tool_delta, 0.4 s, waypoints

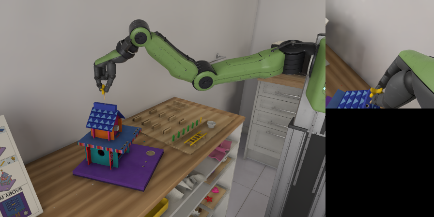R -193 259 774, -11 99 -9, -94 -7 33, 0, tips 15 38 125, 16 57 126, 7 44 68, -10 41 61. Base. Camera 1439, 1 39 92, 100 -3 0

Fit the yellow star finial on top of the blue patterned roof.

R498498521500499500500t501505498i501495498m500500500r500500500 B500500500
